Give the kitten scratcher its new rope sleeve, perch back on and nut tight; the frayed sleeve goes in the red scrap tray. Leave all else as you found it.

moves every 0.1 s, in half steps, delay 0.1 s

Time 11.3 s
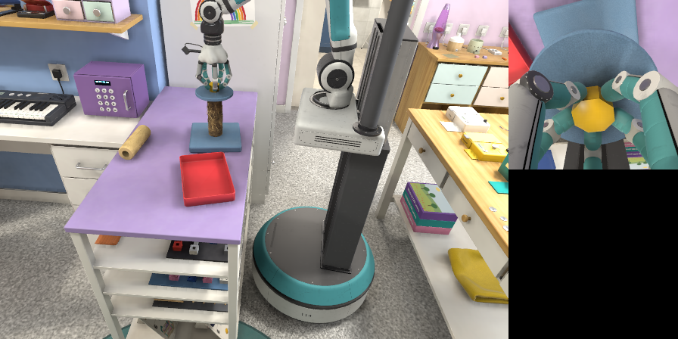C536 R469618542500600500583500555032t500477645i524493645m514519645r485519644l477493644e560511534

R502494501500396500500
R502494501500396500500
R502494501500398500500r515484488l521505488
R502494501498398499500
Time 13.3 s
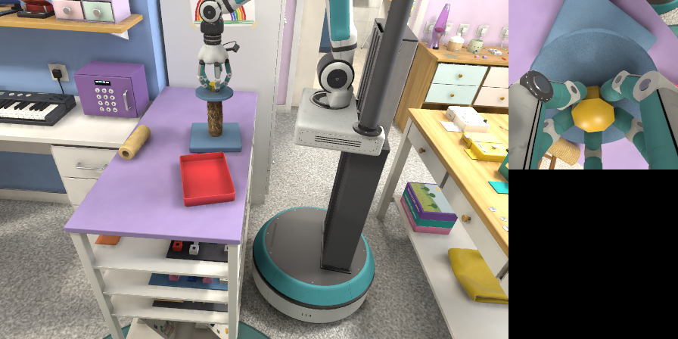C536 R469618542500600500482500402031t500476645i524492645m514519645r486519644l477492644e560511534

R504494502499398502500
R504494502500398500500
R502494501500396500500
R502494501500396500500
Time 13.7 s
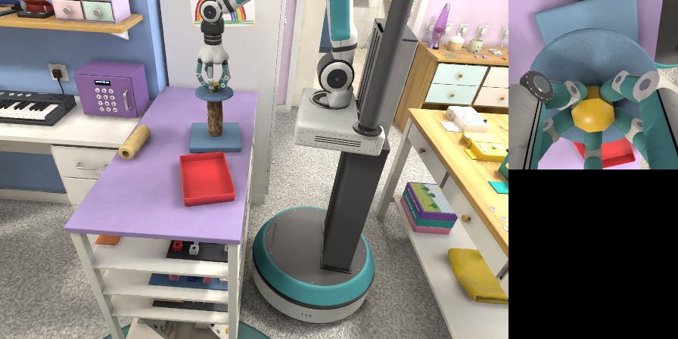C536 R469618542500600500565500424031t500476645i524492645m514519645r486519644l477492644e560511534

R502494501500408500500t500511494i484505492m491486491r511489492l515503492
R502494501500448500500t500503498i495501498m497496498r503497498l505501498
Rt500499500i501500500m500501500r499500500l499500500
R504494502498502499500
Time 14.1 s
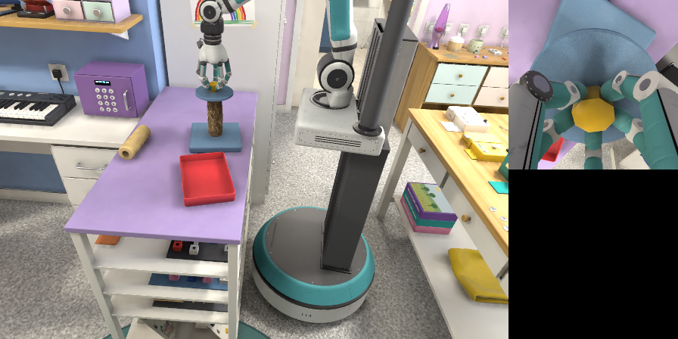C536 R469617542500600501594500466032t500476645i525492645m515520646r486520645l477492645e560511534

R504494502498506499500t500499500m500500499r500501500
R504498502500506500500i500500499r500501500l500499500
R504498502500516500500t500497500i502499500m502502500r499503500l497499500
R502498501500550500500t500496500i504499500m503503500r498503500l496498500
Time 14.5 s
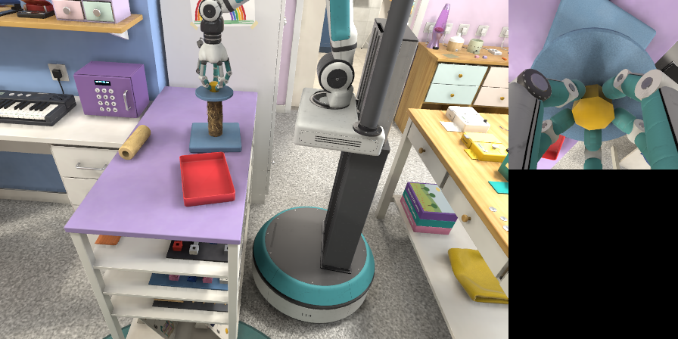C536 R469617542500600500593500464036t500474646i526492645m515521646r484521645l475492645e560511534

R502498501500584500500m502503500
R504500502500600500500t500497500m502503500
R504500502500602500500t500497501i501499501m501503501r499502501l498500501
R502498501500602500500i501499501m501502501r498502501l498500501
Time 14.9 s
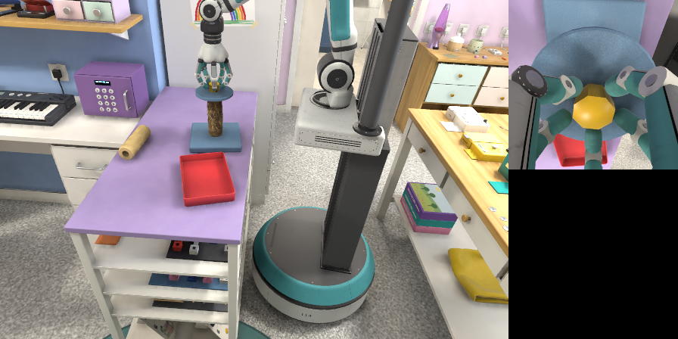C536 R469617542500600500560500420044t500470646i530491645m518524646r483524645l471490645e560511534

R502498501500602500500m501502501
R501498503500602500500t500499500
R503498504500600500500i501500500r499501501l499499501
R504498502500600500500
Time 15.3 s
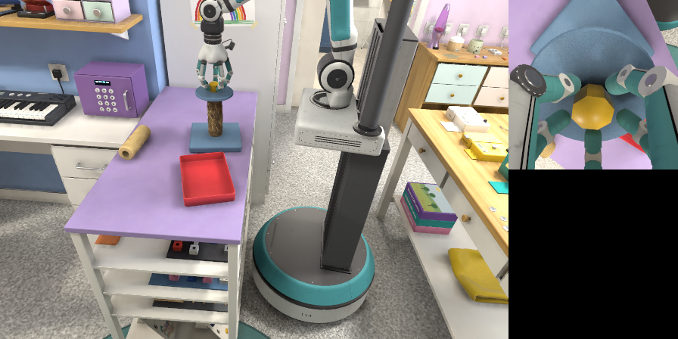C536 R469617542500600500477500403048t500467647i531490646m519526647r481526646l470490646e561511534

R502498501500602500500
R502498501500602500500
R502500501500602500500
R504500502500602500500
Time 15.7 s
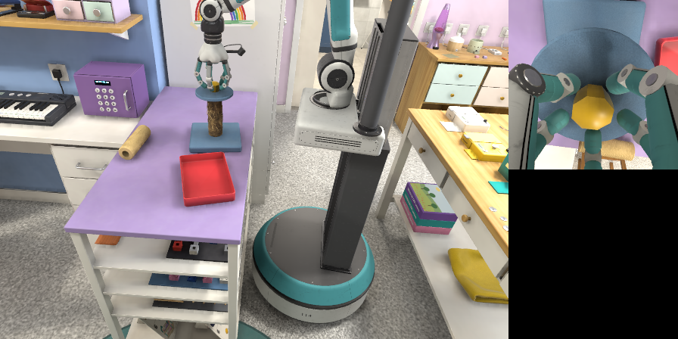C536 R469617542500600500421500439049t500467647i531490646m519526647r480527647l469490647e561511534

R503498504500602500500
R501498503500602500500
R502498501500600500500
R502498501500600500500
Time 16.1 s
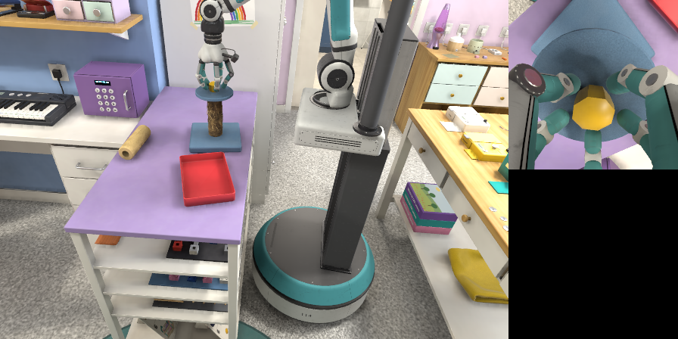C536 R469617542500600500401500513050t500467647i532490646m519526647r480527647l469490647e560511534

R504498502500602500500
R504498502500602500500
R502498501500602500500
R501498503499602502500
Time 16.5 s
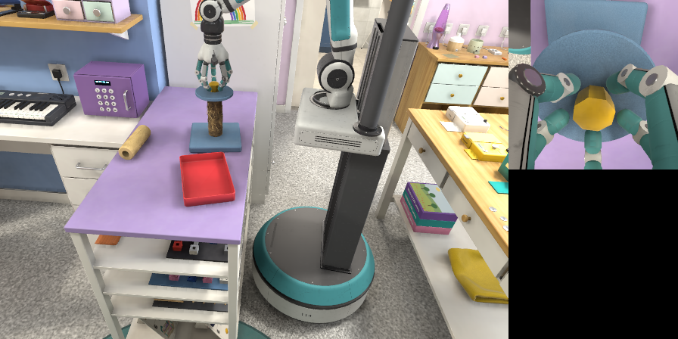C536 R469617542500600500438500579050t500467647i532490646m519526647r480527647l469490647e560511534

R501498503499602502500
R504498502500600500500
R504498502500600500500
R502498501500602500500
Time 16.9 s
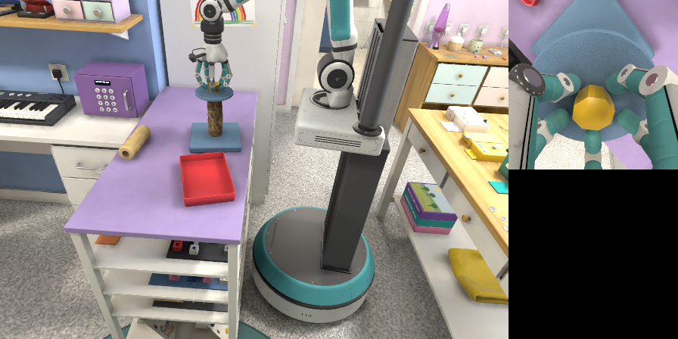C536 R469617542500600500511500599050t500467647i532490646m519526647r480527647l469490647e560511534

R502498501500602500500
R502500501500602500500t500501500i499500500m499499500r501499500l501501500
R502500501500602500500t500504500i496501500m497496500r503496500l505502500
R504498502500600500500t500508500i493502500
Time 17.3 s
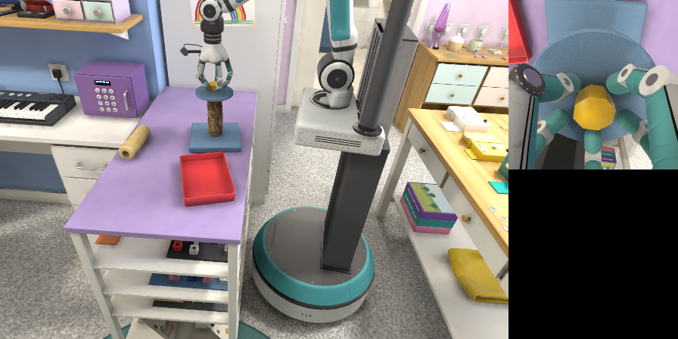C536 R469617542500600500584500554048t500468647i531490646m519526647r481526647l469490647e560511534

R503498504500570500500t500505500m497496500r503496500l505502500
R501498503500528500500t500505500m497496500r503496500l505502500
R502498501t500504500i495502500m497496500r503496500l505502500
Rt500505498i494502497m496494497r504495497l506502497
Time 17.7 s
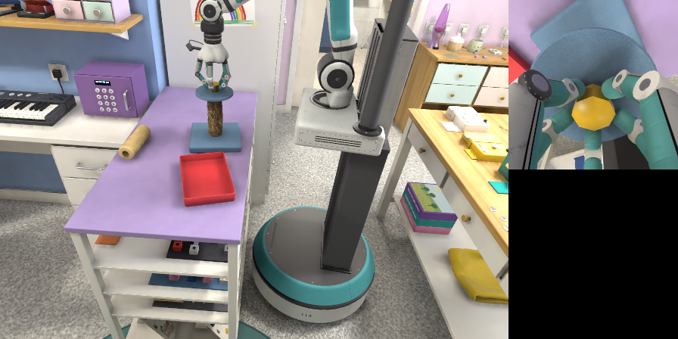C536 R469617542500600500599500516038t500474647i525492646m516522647r484522647l474492647e560511534

Rt500510495i486505493m491487492r508489493l514504492
R504500502500500500500t500514492i481506489m487483488r511485489l519506488
R502498501500488500500t500511494i485505492m490486491r508489493l515505492
R502496501500448500500t500512494i484505492m489485491r509488493l516506492
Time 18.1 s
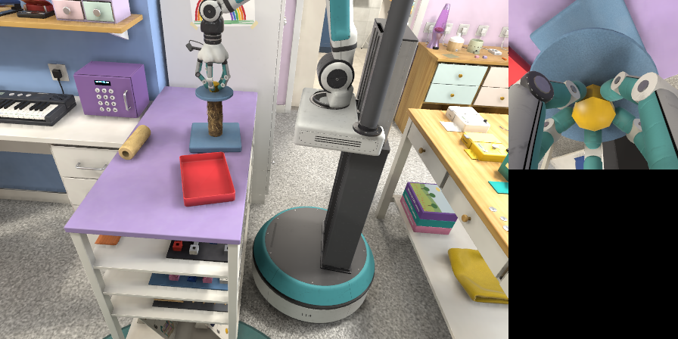C536 R469617542500600500599500516033t500476646i523492646m515521646r486519645l477492646e560511534

R504496502500412500500
R504496502499400502500t500512494i482505491m488484490r510487492l517507491
R502496501499398502500t500515492i479506488m486480487r513484489l521508488
R502496501500396500500t500517491i476506486m485478485r514482487l523509486
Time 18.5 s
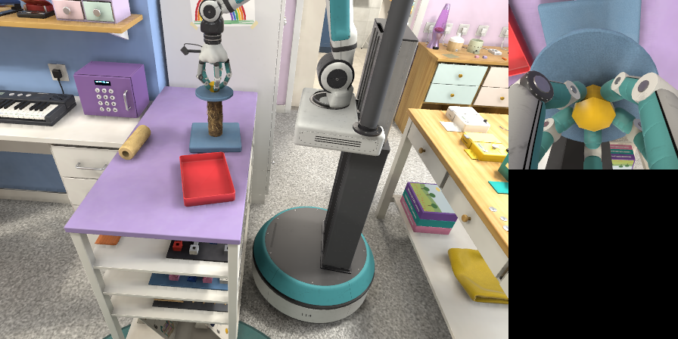C536 R469617542500600500575500566033t500476646i523493646m515521646r486519645l477492646e560511534

R502496501500396500500
R502496501498398499500
R502496501498398499500
R502496501499398502500
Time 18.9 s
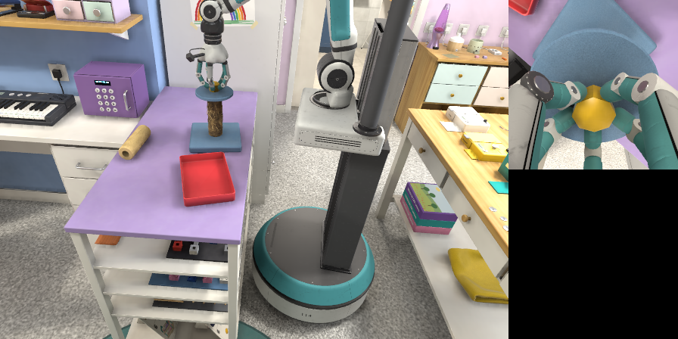C536 R469617542500600500506500600032t500477646i523493645m515521646r486519645l477492646e560511534

R502496501499396502500
R502496501500396500500
R502496501500398500500
R502496501500398500500
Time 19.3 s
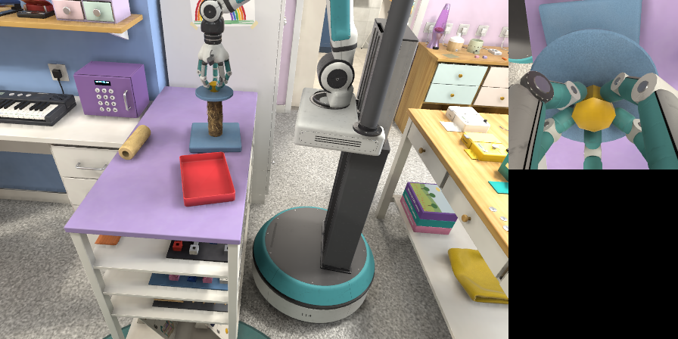C536 R469617542500600500433500574032t500477646i523493645m515521646r486519645l477492646e560511534

R502496501498398499500
R502496501498396499500i477505486l522510486
R502496501500396500500
R502496501500398500500
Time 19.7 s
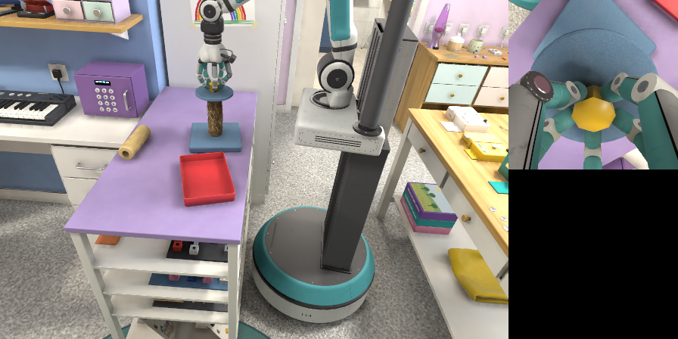C536 R469617542500600500400500505032t500476646i523493645m515520646r486519645l477492646e560511534

R502496501500398500500
R502496501500398500500
R502496501500398500500
R502496501498396499500
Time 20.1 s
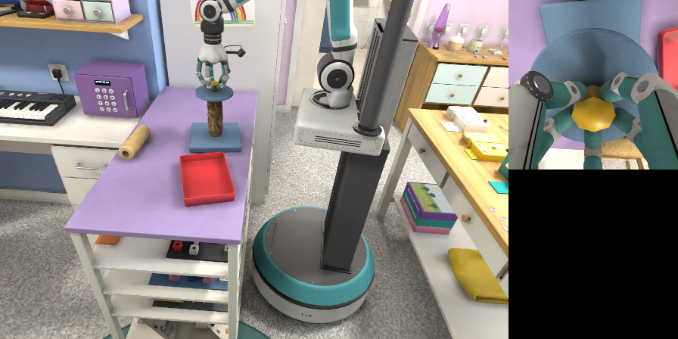C536 R469617542500600500426500433032t500476646i523493645m515520646r486519645l477492646e560511534

R503496499498396499500r514483488l522511486
R503496499500398500500
R503496499499398502500
R503496499499398502500
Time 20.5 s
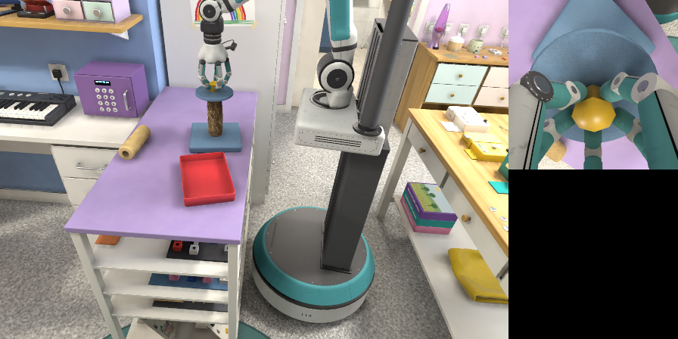C536 R469617542500600500495500400032t500476646i523493645m515520646r486519645l477493646e560511534

R504496502500398500500
R504496502500396500500
R504496500500396500500
R504496500500400500500t500515492i479504488m486482487r512485490l519509488
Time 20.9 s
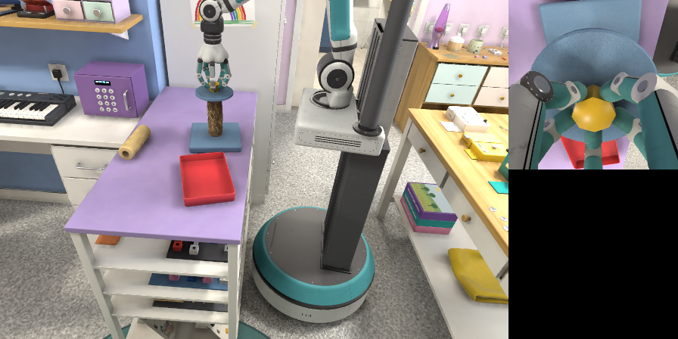C536 R469617542500600500567500426032t500476646i523493645m515520646r486519645l477493646e560511534

R504496502500434500500t500506497i491502496m494492496r505494497l508504496
Rt500499500i500500501m500500501r500500501l500500501
R504496502500500500500i501500500m501500500r500501500l499500500
R502496501500506500500m500500499
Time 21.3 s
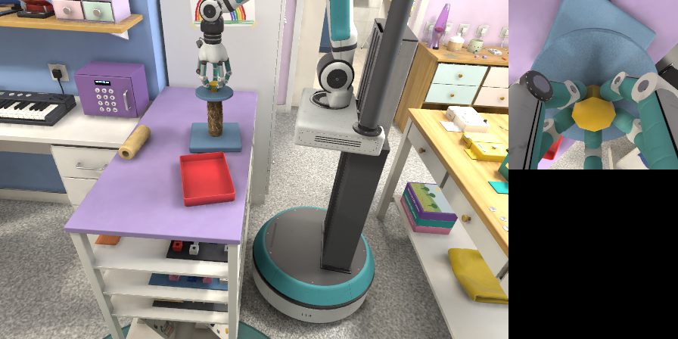C536 R469617542500600500594500467034t500475646i524492646m515521647r486520646l476492646e561511534

R502498501500506500500t500500499i500500499m500500499r500501499l500500499
R504498502500508500500t500498499i501500499m501502499r499501499l498500499
R504498502500538500500t500494500i505498500m503505500r496505500l494498500
R504498502500578500500t500493500i507498500
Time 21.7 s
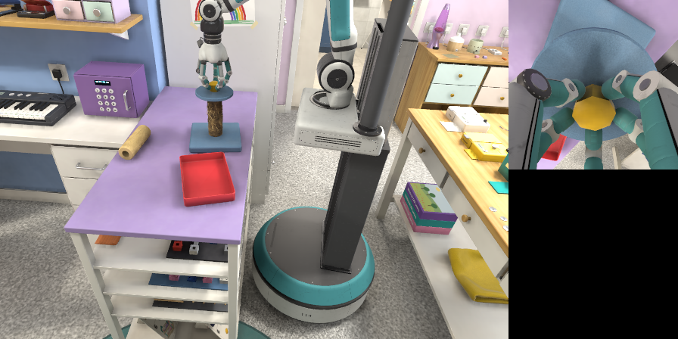C536 R469617542500600500593500462038t500473646i525492646m517522646r485521645l475492646e560511534

R502498501500598500500t500495501i505498501r497504501
R502498501500600500500r498502501
R501498503500600500500
R501498503500602500500l499500500
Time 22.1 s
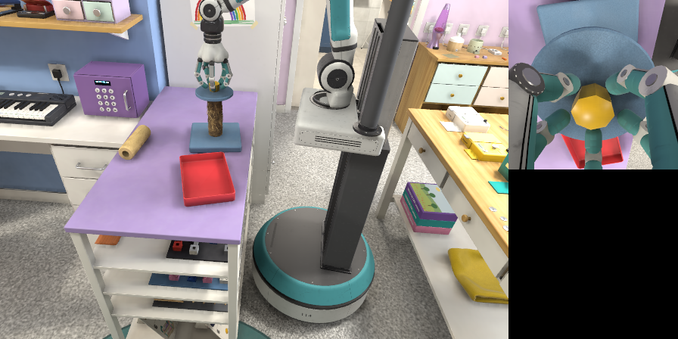C536 R469617542500600500549500413049t500467646i531490646m520527647r481526646l470490646e560511534

R502498501500602500500
R504500502502602501500
R504500502502602501500
R502498501500602500500
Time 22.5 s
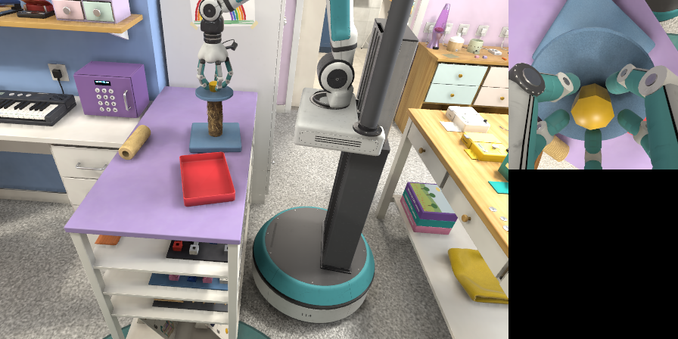C536 R469617542500600500473500404050t500467647i531490647m520527647r481526646l469490646e561511534

R502498501500602500500
R501498503500602500500
R504498502500600500500
R504498502500600500500
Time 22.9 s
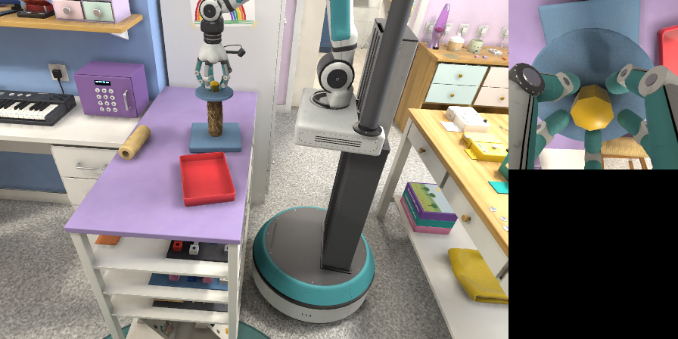C536 R469617542500600500413500451050t500467647i531490647m520527647r481526646l469490646e560511534

R502498501500602500500
R501498503499602502500
R501498503499602502500
R504498502500602500500
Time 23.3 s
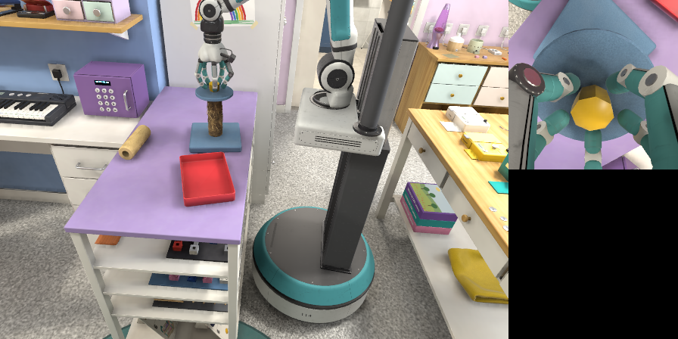C536 R469617542500600500403500526050t500467647i531490647m520527647r481526646l469490646e561511534

R504500502500602500500
R502500501500600500500
R502498501500600500500
R502498501500602500500
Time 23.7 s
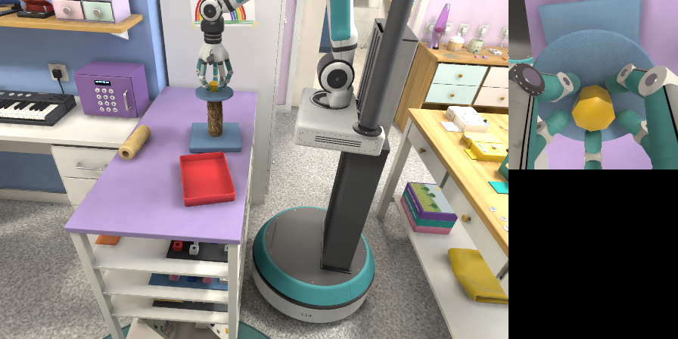C536 R469617542500600500450500586050t500467647i531490647m520527647r481526646l469490646e561511534

R503498504500602500500
R503498504500602500500
R502498501500602500500
R502498501500602500500
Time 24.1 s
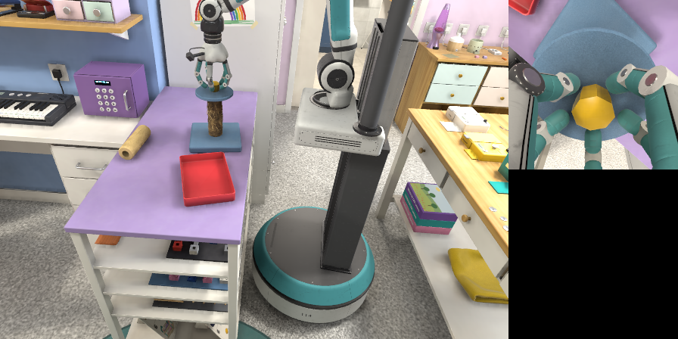C536 R469617542500600500525500597050t500467647i531490647m520527647r481526646l469490646e560511534

R502498501502600501500
R502498501502600501500t500503500i497501500m498497500r502497500l502501500
R504498502500602500500t500507500i493502500m496494500r503496500l506502500
R504498502500582500500t500510500i495502500m494492500l509503500
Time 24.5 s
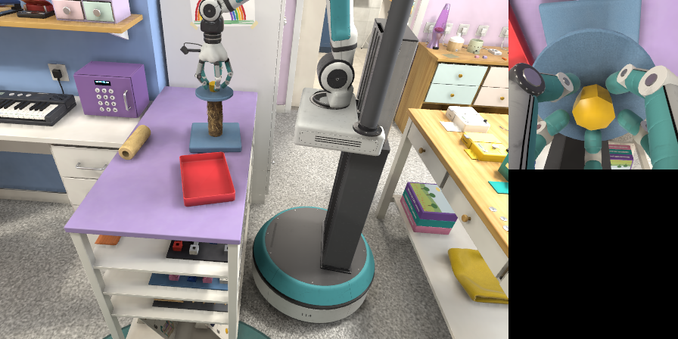C536 R469616542500600500586500551049t500467647i531490647m519527647r481526647l469490646e560511534

R502498501500542500500t500505500i495502500m497496500r503496500l504501500
Rt500500499i495502500m497496500r503496500l504501500
R503500504t500501499i498501500m499499499r502498500l501500500
Rt500509497i491503496m493491495r505493496l509503496
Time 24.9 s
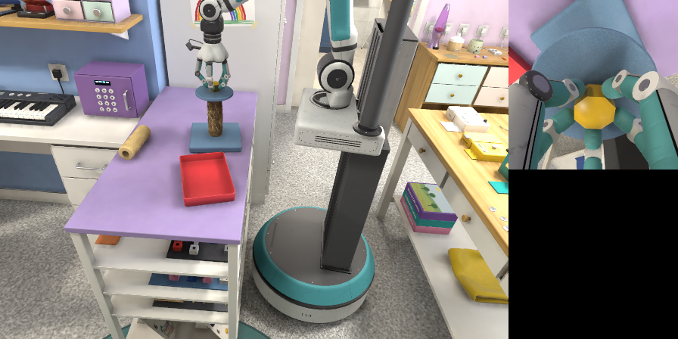C536 R469616542500600500599500515037t500473647i525492647m516521647r484521647l475492646e560511534

R502500501499480502500t500516493i482506490m488483489r511485490l518506490
R502498501499438502500t500516493i481506489m488483489r512484489l519506489
R504498502500408500500t500514494i484505491m489484491r511485491l517505492
R502498501500398500500t500515493i482506490m488482489r512483489l519506490
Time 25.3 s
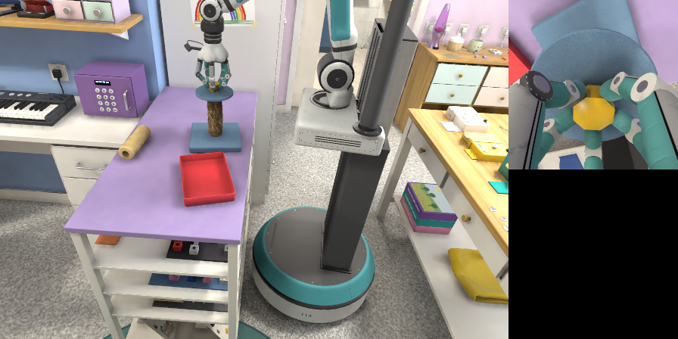C536 R469617542500600500593500536033t500475646i523492646m514520646r485520646l478493645e561511534

R502498501500398500500t500518490i479508487m486480486r514481486l522507487
R502498501500398500500t500519490i477508486m485478485r514479485l524507486
R502498501500396500500
R504496502500396500500
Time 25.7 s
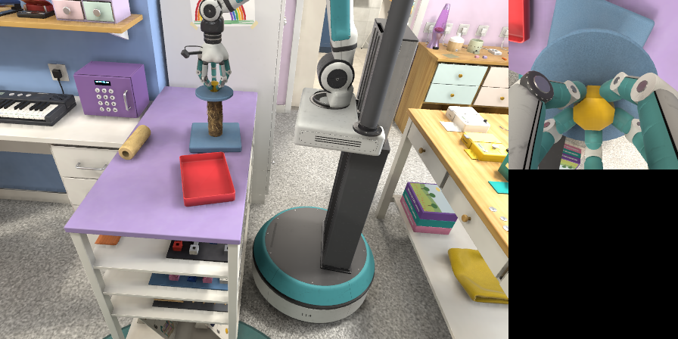C536 R469617542500600500541500591033t500476646i523492646m514520646r486520646l478493645e560511534

R504496502500398500500
R502496501498398499500
R502496501498396499500
R502496501499396502500
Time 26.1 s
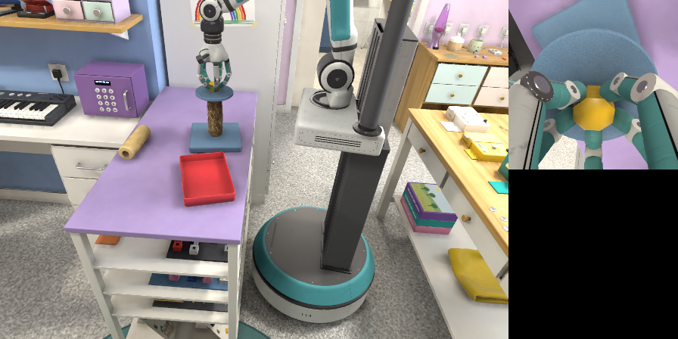C536 R469617542500600500464500593033t500476646i522492646m514520646r485520646l478493645e560511534

R502496501499398502500
R502496501500398500500
R502496501500398500500
R502496501500398500500
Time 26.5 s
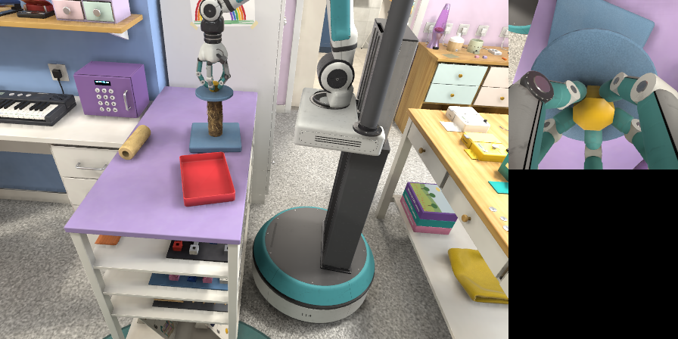C536 R469617542500600500408500540032t500476646i522492646m513520646r485520646l478493645e561511534

R502496501500396500500
R502496501500396500500
R502496501498398499500m487478485r513478485
R502496501498398499500
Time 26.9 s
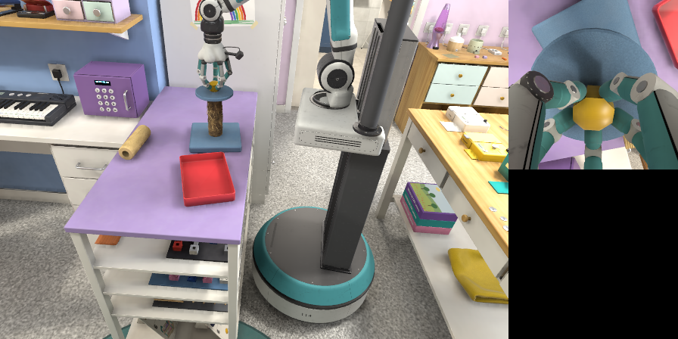C536 R469617542500600500407500463032t500476646i522492646m513520646r485520646l478493645e561511534

R502496501499398502500
R502496501499398502500
R502496501500396500500
R502496501500396500500
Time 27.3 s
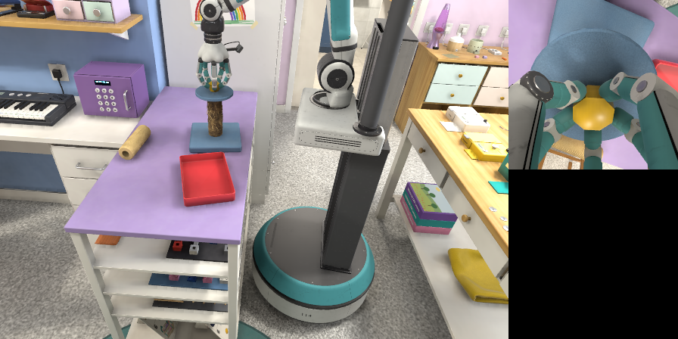C536 R469616542500600500460500408032t500476646i522492646m514519646r485520646l478493645e561511534

R502496501500398500500
R502496501498398499500
R502496501498396499500
R502496501500398500500
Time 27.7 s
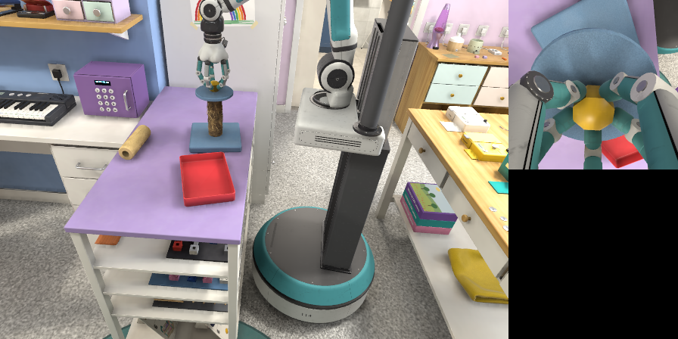C536 R469616542500600500537500407032t500476646i522492646m514519646r485520646l478493645e560511534

R502496501499398502500
R502496501500404500500t500514493i483507491m490483490r510483490l518506490
R502496501500442500500t500505498i494502497m496494497r504494497l507502497
R502496501500484500500t500499500i501500500m500501500r500501500l500500501
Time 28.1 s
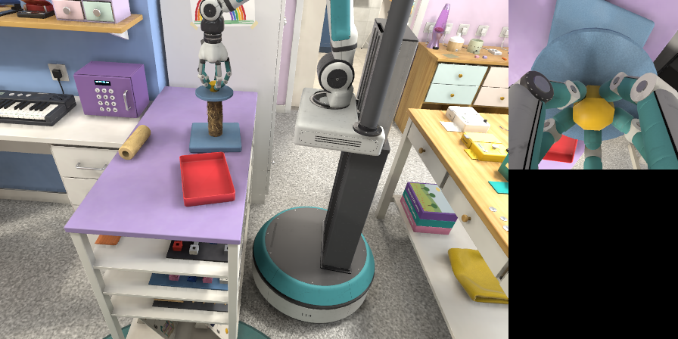C536 R469616542500600500591500459033t500476646i522492646m514520646r485520646l478493645e561511534

R504498502500502500500l499500500
R504498502500506500500t500499500m500500499r499500500
R504498502498506499500i500500499m500500499l499500499
R502498501498512499500t500498499i502499499m501502499r498501499l498499499
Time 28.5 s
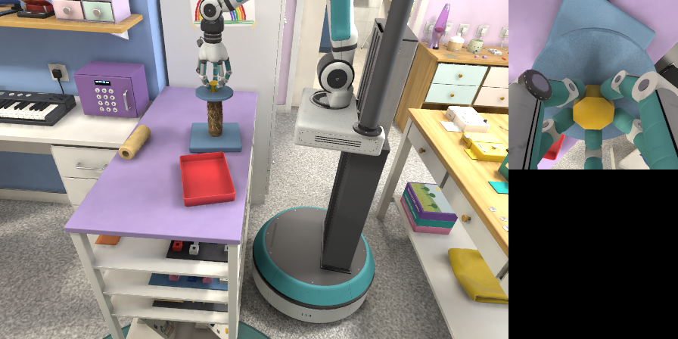C536 R469616542500600500593500464037t500473647i525491646m515521646r484522646l476493646e561511534

R502498501500546500500t500494499i506498499m504505500r496505499l494497499
R504498502502582501500t500494500i507498500m504505501r496506500l494497501
R504500502500598500500i505499501r498504501l495498501
R502500501500602500500
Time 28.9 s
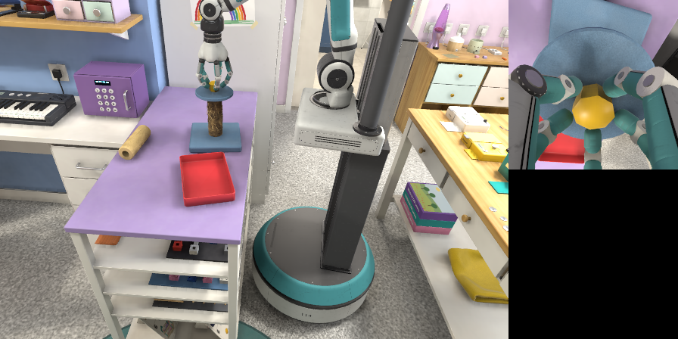C536 R469616542500600500576500435046t500468646i529490645m518525646r481525646l471490645e561511534

R502498501500602500500
R502498501500602500500
R503498504500602500500
R501498503500602500500
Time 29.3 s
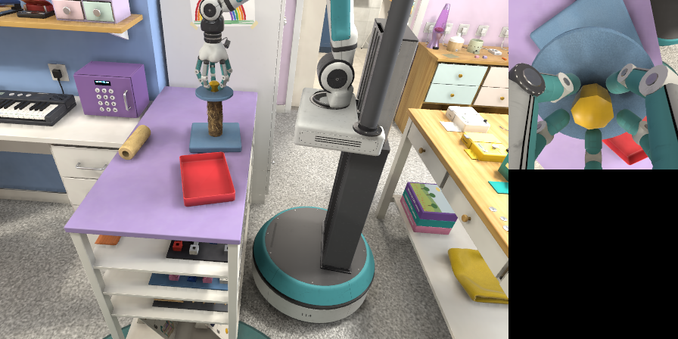C536 R469616542500600500508500400050t500467646i532489646m519526647r481527647l469490646e561511534

R502498501500602500500
R502498501500600500500
R504498502500600500500
R504500502500602500500
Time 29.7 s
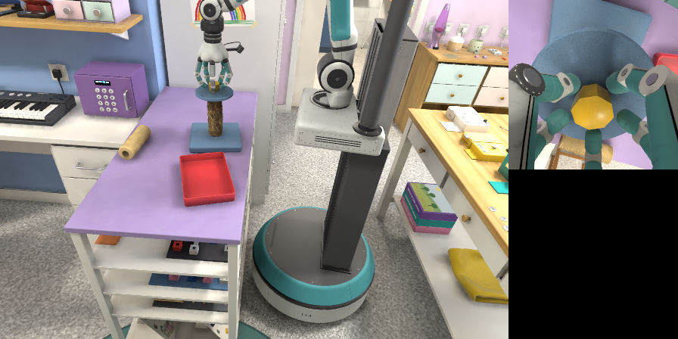C536 R469616542500600500435500424050t500467646i532489646m519526647r481527647l469490646e561511534

R502500501500602500500
R502498501500602500500
R501498503500602500500
R503498504500602500500
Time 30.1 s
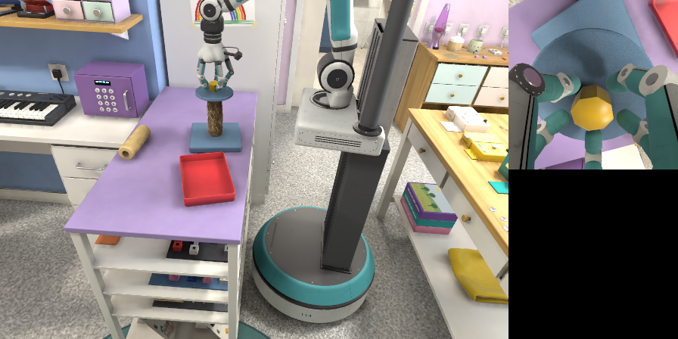C536 R469616542500600500400500491050t500467646i532489646m519526647r481527647l469490646e561511534

R504498502500600500500
R502498501500600500500
R502498501499602502500
R502498501499602502500
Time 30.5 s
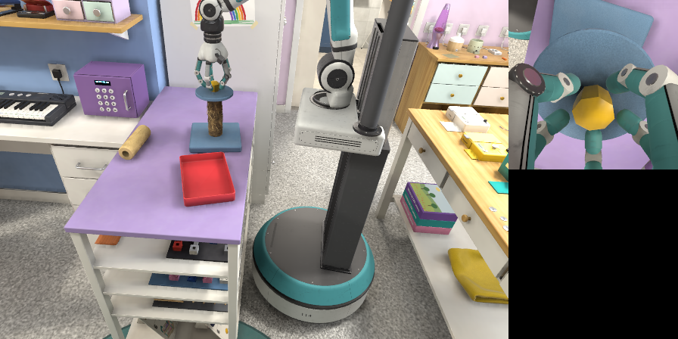C536 R469616542500600500423500564050t500467646i532489646m519526647r481527647l469490646e560511534

R504498502500602500500
R503500504500602500500
R501500503500602500500
R502498501500602500500
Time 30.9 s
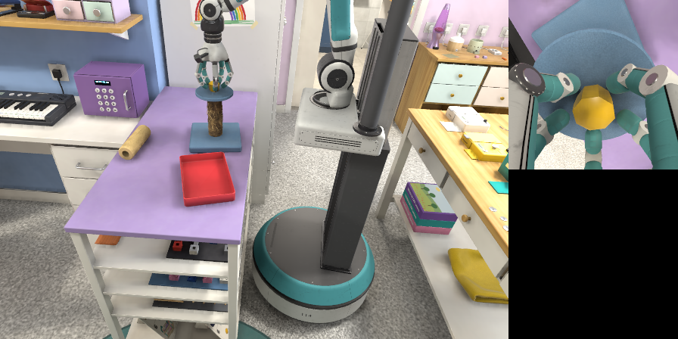C536 R469616542500600500491500600050t500467646i532489646m519526647r481527647l469490646e561511534

R502498501500600500500
R504498502500600500500
R504498502500602500500m500499500
R502498501500602500500t500504500i497501500m498496500r502497500l503501500
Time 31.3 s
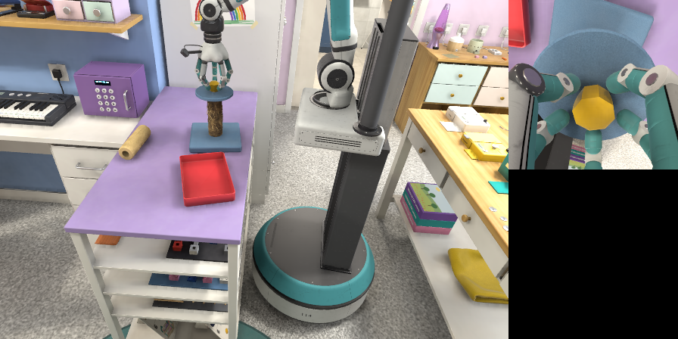C536 R469616542500600500570500571050t500467646i532489646m519526647r481527647l469490646e561511534

R502498501500600500500t500507500i493503500m497496500r504494500l506502500
R501498503500574500500t500507500i490503500m497496500r506492500l509503500
R503498504502534501500t500505500i496502500m497496500r503496500l504502500
Rt500504500i498501500m497496500r503496500l504502500
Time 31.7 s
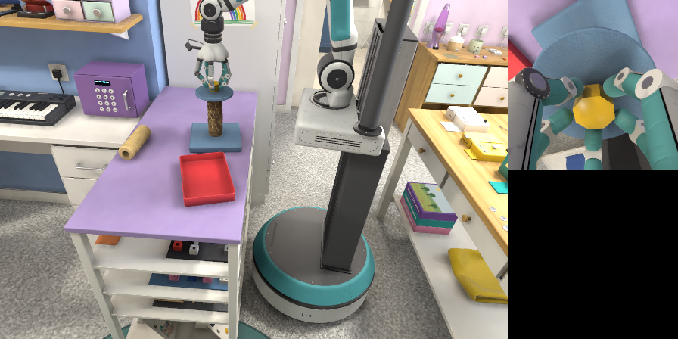C536 R469616542500600500599500516037t500474647i525491647m516522647r485521647l475492647e561511534

Rt500502499i496502498m498497498r502497498l504501498
R502500501t500509495i485505493m492489493r509488493l514504493
Rt500515492i477508487m488483488r513482488l521507488
Rt500512494i481506490m490486492r511485491l517505491
